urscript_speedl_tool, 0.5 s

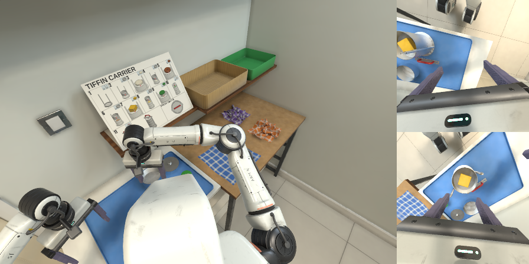R -219 639 408, -2 100 6, -100 -2 -1, 83. L -397 662 199, 0 100 0, -40 0 -92, 128. Base. Camera 900, -3 69 73, 100 5 0

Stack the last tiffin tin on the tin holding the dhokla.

speedl(in_tool([-0.120, -0.012, 0.010, -0.07, -0.22, -0.58]), a=5) # right
rq_move(57) # right
speedl(in_tool([0.000, 0.000, 0.000, 0.00, 0.00, 0.00]), a=5) # left
rq_move(0) # left
set_base([0.000, 0.000, 0.000])
